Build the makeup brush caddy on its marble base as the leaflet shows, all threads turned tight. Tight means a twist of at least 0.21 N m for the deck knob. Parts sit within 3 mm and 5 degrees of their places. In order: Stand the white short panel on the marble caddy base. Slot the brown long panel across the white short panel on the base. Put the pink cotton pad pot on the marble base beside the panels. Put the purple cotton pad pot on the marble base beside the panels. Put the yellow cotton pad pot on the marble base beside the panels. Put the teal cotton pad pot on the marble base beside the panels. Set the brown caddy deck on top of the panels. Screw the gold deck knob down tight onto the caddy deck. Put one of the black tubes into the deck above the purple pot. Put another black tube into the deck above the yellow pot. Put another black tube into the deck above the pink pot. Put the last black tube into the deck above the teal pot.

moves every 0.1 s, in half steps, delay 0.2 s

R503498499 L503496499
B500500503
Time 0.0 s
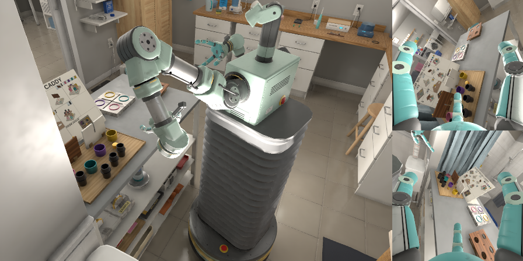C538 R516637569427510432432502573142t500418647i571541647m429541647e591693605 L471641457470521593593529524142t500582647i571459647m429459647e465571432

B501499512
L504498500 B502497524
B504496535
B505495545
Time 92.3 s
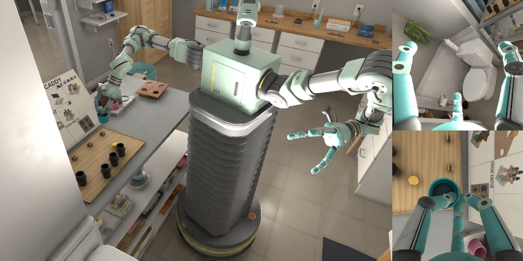C538 R398683518456584467442502582000t500490646i505503645m496504645e439628609 L595641416407521468475529592142t500582647i571459647m429459647e621571410

R517466648500542496500
R517468648500542496500
R517470648502540496500e605520567
R516474650501538498500e610520561
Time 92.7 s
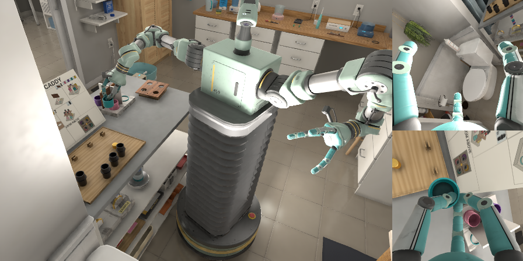C538 R400678542451584477463503593000t500490646i505503645m495503645e455632623 L595641416407521468475529592142t500582647i571459647m429459647e621571410

R515478651501536498500e610518552
R515482651501534498500e614512549
R515490651501530498500e611512538
R516504645501526498500
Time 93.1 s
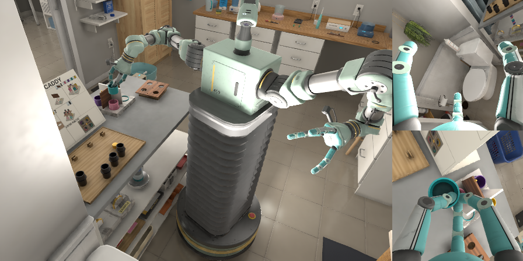C538 R403674566449585488483504598000t500490646i505503645m495503645e473635632 L595641416407521468475529592142t500582647i571459647m429459647e621571410

R512522634500522500500
R511544607500518500500
R507562569t500509495i498493497m500494498
R504574536e530538499
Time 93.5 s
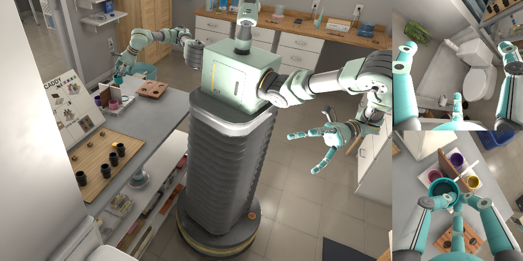C538 R405676591448585496498504600000t500490646i505503645m495503645e490637636 L596641416407521469475529592142t500582647i571459647m429459647e621571409

R502578514e516544495
R501580503500502500500e510544494
R502578501
R502576501e503522495
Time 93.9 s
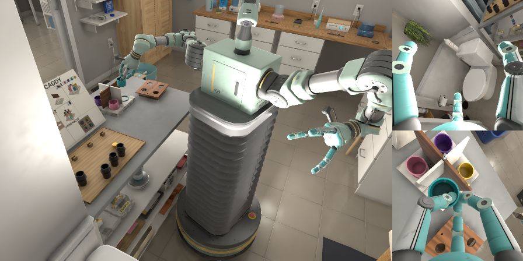C538 R405687595448585497501504600000t500490646i505503645m495503645e494643636 L596641416407521468475529592142t500582647i571459647m429459647e621571410

R502572501e498504499
R503556499e496494500
R502534501
hold
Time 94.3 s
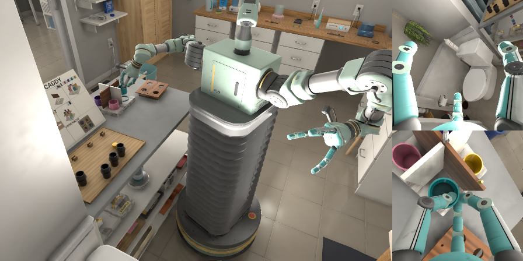C538 R405700595448585498501504600000t500490646i505503645m495503645e494646636 L595641416407521469475529592142t500582647i571459647m429459647e621571410

R502504501
hold
hold
hold
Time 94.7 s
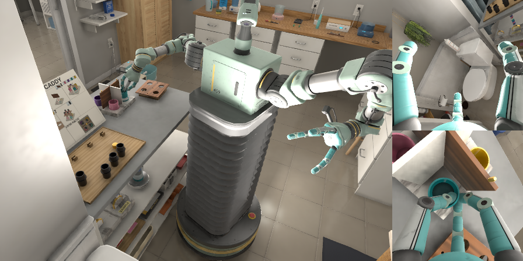C538 R405703595448585497501504600000t500490646i505503645m495503645e494645636 L595641416407521468475529592142t500582647i571459647m429459647e621571410

R502500501501500503500
R502504501500500504500e504496502
R502508501e503490504
R502510501498500504500e501488503
R500510500
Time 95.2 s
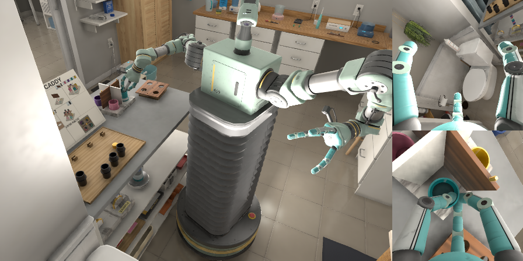C538 R405704596447585498501504600000t500490646i505503645m495503645e494645636 L595641416407521468475529592142t500582647i571459647m429459647e621571410

R502510501
R502510501
R502510501
R502510501
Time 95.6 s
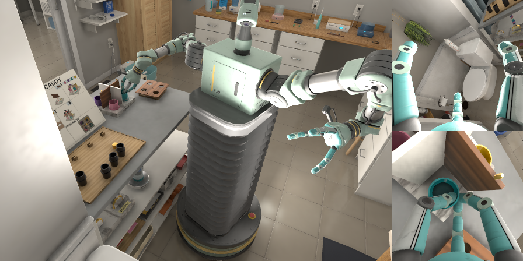C538 R405706595446584497501504600000t500490646i505503645m495503645e494644636 L595641416407521468475529592142t500582647i571459647m429459647e621571410

R502510501
hold
hold
R499500502
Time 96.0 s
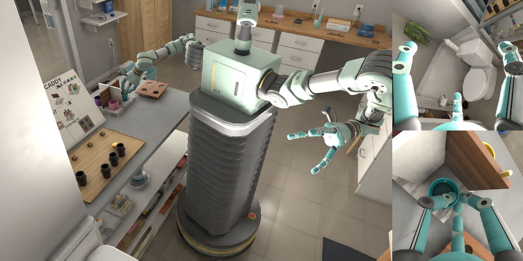C538 R405707595446584497501504600000t500490646i505503645m495503645e494645636 L595641416407521468475529592142t500582647i571459647m429459647e621571410

hold
hold
hold
Rt500505498i499497499m500497500
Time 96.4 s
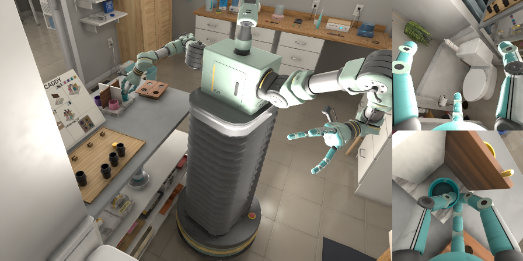C538 R405707595446584497501504600000t500490646i505503645m495503645e494645636 L596641416407521468475529592142t500582647i571459647m429459647e621571410

R500498500t500500501i499500500m501500500
R502496501t500498500i501501500m499501500
R502496501t500497500i503501500m497501500
R500492500t500497499i504501500m496502500
R500486500t500494499i508504500m493504500
R500464500t500496500m493504501
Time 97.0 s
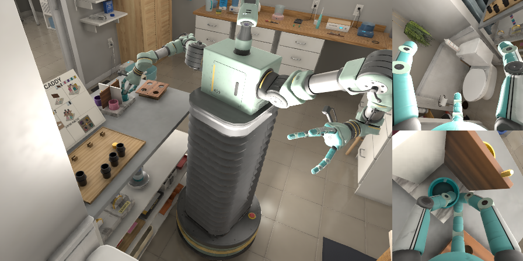C538 R405707595446584497501504600004t500487647i507504646m494504645e494645636 L595641416407521468475529592142t500582647i571459647m429459647e621571410

R502440501m493503501e500472504
R502414501
R503400499i502501501
R502402501
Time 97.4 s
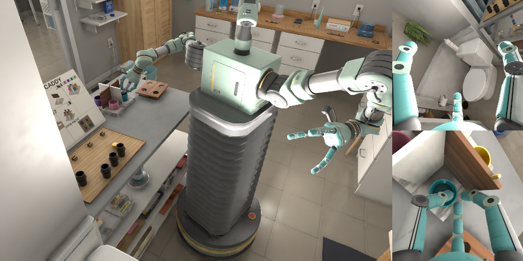C538 R405701595446584497501504600017t500482646i514508646m486508646e494641637 L595641416407521468475529592142t500582647i571459647m429459647e621571410

R501416498e499456506
R500444500e499478502
R500470500
R500486500
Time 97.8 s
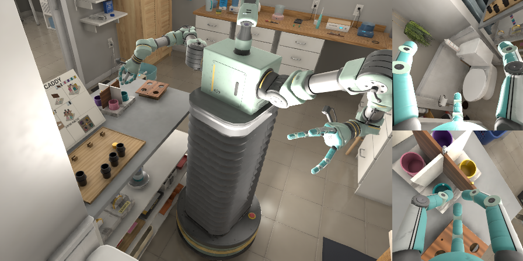C538 R405687595446584497501504600019t500482647i515508647m485509646e494634638 L596641416407521468475529592142t500582647i571459647m429459647e620571410

hold
hold
hold
R503492517502498496500t500492500i507505500m492504501
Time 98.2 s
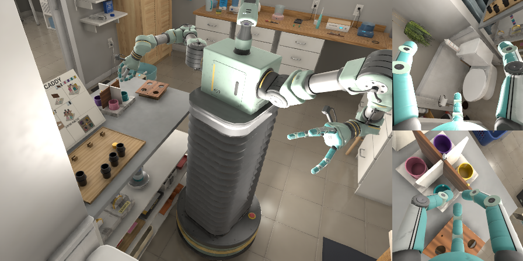C538 R405685595446584497501504600019t500482647i515508647m485509646e494633638 L595641416407521468475529592142t500582647i571459647m429459647e621571409

R505490539504494493500t500483500i515509500m485509501
R516498569506484483500t500476500i521512500m479512500
R531512592508476475500t500474500i524514500m477514500e535458507
R553526603512466463500t500474500i524514500m476514500e529446504
R569534603513460457500t500474500i524514500m476514500e520440501
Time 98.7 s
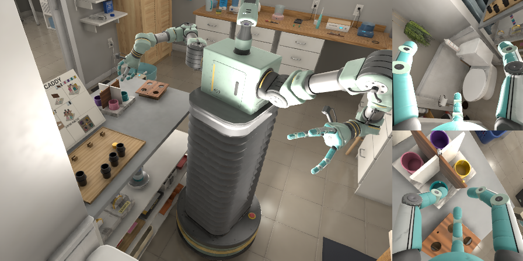C538 R407684602451587497497502600058t500462647i531518647m469518647e497628638 L595641416407521468475529592142t500582647i571459647m429459647e621571409

R585540593516456452500t500476500i524514499m476514499e510432498
R595546578517454450500t500477500i521512499m479512499e502434496
R603546562516456452500i514508499m486508499e500444496
R605548549513462457500t500493499
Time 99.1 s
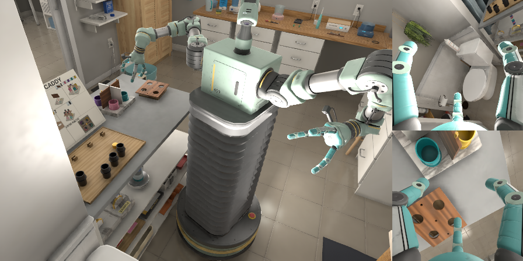C538 R418691618473596495475498597125t500429647i561535647m439535647e500619638 L596641416407521468475529592142t500582647i571459647m429459647e621571410

R593546534510470467500t500498499
R572542521506480479500
R545528509504488488500
hold
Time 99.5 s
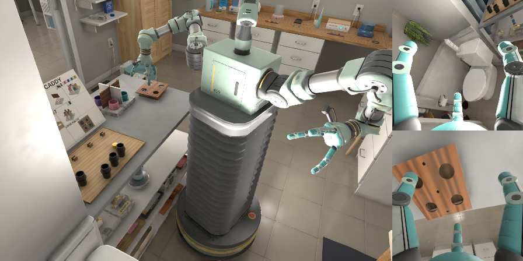C538 R435699625496600499456499590142t500418647i571541646m429541646e501613638 L595641416407521468475529592142t500582647i571459647m429459647e621571410

hold
R502500501501500498500
hold
hold
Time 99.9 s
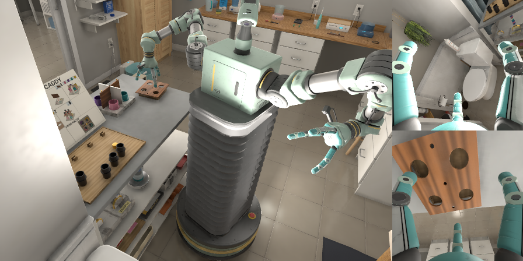C538 R439702626500600500452500588142t500418646i571541646m429541646e501613638 L596641416407521468475529592142t500582647i571459647m429459647e621571410

R500512500
R500526500
R501538498
R500544500
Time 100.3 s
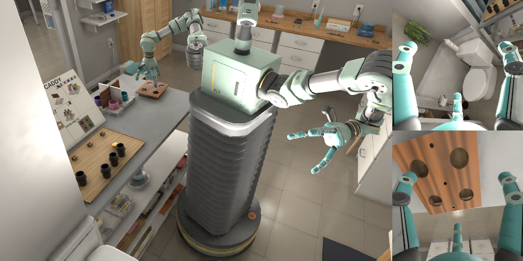C538 R439703626500600500453500588142t500418646i571541646m429541646e501614638 L596641416407521468475529592142t500582647i571459647m429459647e621571410

R501544498e490530502
R500540500e490532502
R500526500
R500512500
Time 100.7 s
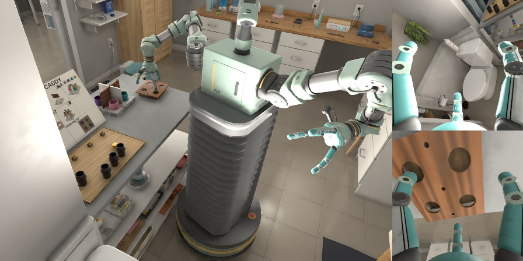C538 R439710626500600500453500588142t500418646i571541646m429541647e499618638 L596641416407521468475529592142t500582647i571459647m429459647e621571410

hold
hold
hold
hold
